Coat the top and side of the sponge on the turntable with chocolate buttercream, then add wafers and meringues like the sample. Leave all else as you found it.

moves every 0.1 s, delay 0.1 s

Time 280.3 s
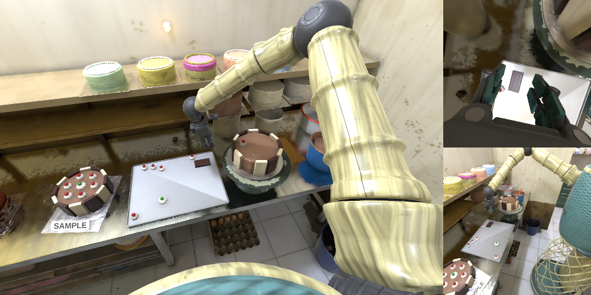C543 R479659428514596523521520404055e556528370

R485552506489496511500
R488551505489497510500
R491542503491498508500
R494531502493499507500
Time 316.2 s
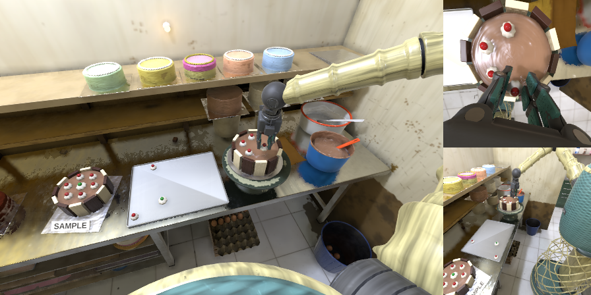C543 R543633397502599516599500489030e633520334

hold
hold
hold
hold
R499508500
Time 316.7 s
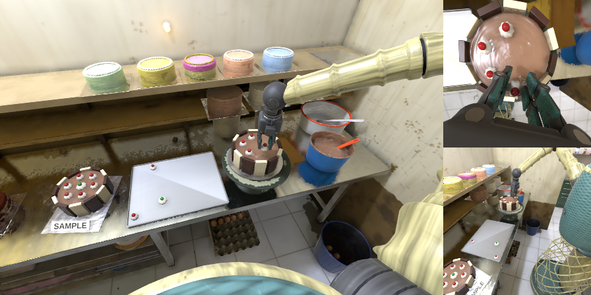C543 R544633398502599516599500489030e634520333

R499517500499500500500
R500521500
R500520500499500500500
R500516499
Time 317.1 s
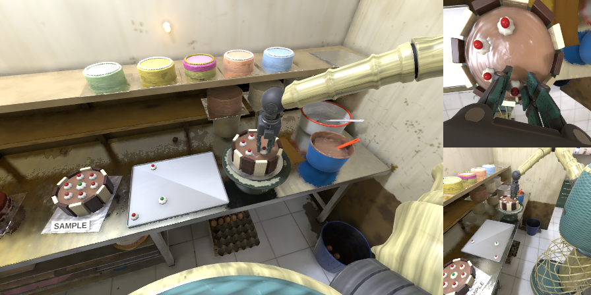C543 R544639398502599515599500489030e632522336

R499510500499500501500
R499505500
R500501500500500500510
R500499499500500500508
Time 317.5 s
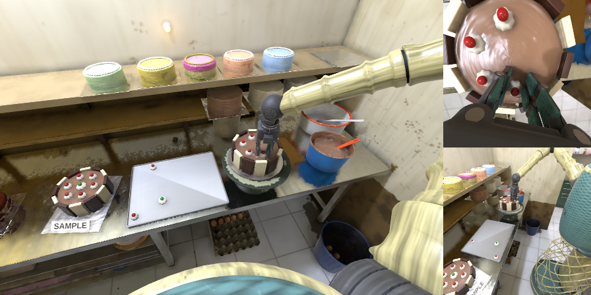C543 R544644398501599513599500489030e631524338

R499499499
hold
R499498500
R500492500
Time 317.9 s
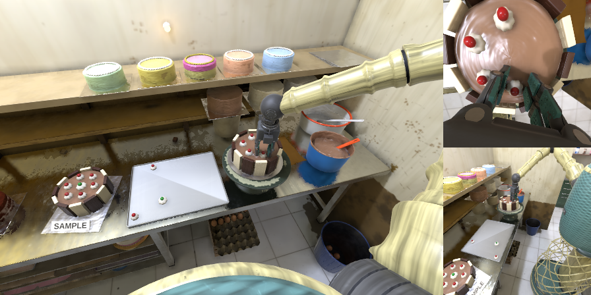C543 R544644398501599513599500489038e631524338

R499484499
R494474497500501499500
R487468494
R473475488500503498500
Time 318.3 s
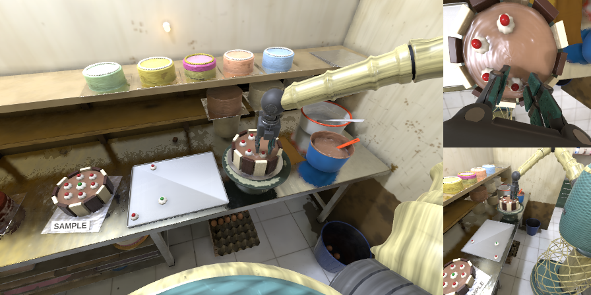C543 R543637398501599513599500488038e631521336

R461486482500504497500
R454494480499504496500
R451497479499505496503
R450500478499505497503
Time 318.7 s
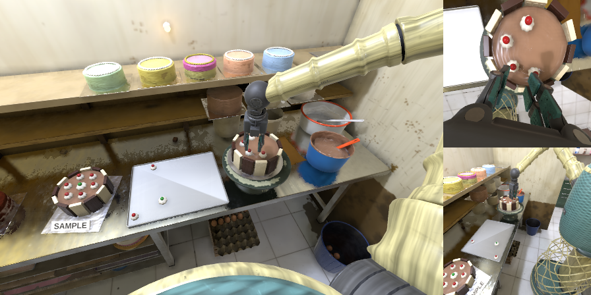C543 R528630391506599513598496483038e618511340

R450502479498505499500
R450505479497506499500
R450507481497506499500
R450509482497505500500
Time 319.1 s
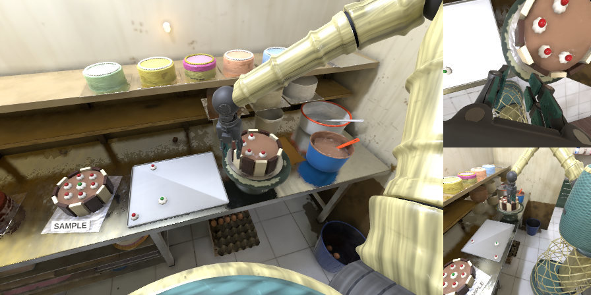C543 R506631381511599510596492475041e594505349

R450511482497505501500
R450514482496505501500e451505515
R450516483496505502500e452509515
R451518485496506502500e456513515
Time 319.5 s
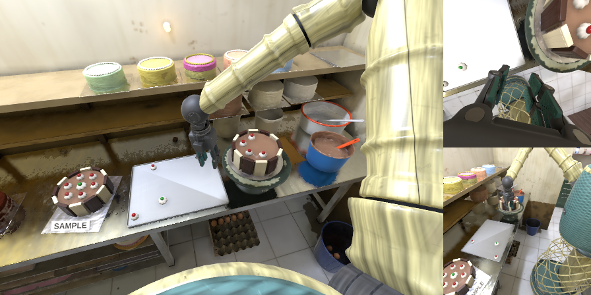C543 R485636372512599504594490468041e571505356

R452519485496506503500e458516514
R452521486496506504500e460520514
R453522487496505504500e462522513
R453524487495505504500e464524512
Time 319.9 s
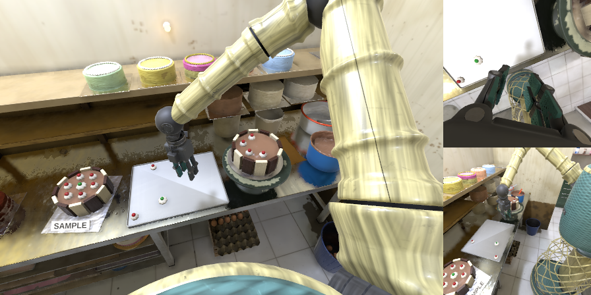C543 R464644365510599497591490460041e551512362

R454526488495506504500
R455528489495506505500
R456529490496505506500
R456530491496505506500e471532509
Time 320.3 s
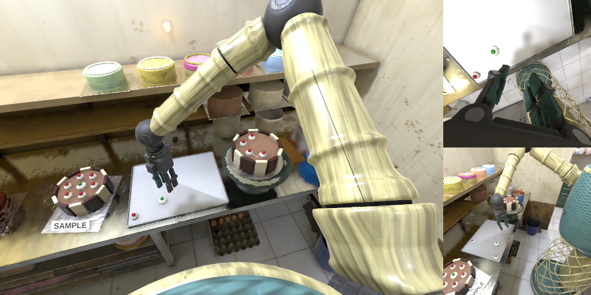C543 R443655359504599488588491454041e535523367

R456531491496505507500e472534508
R457532492495505507500e474535507
R459533493496505507500e476537506
R459534494496506508500e479541506
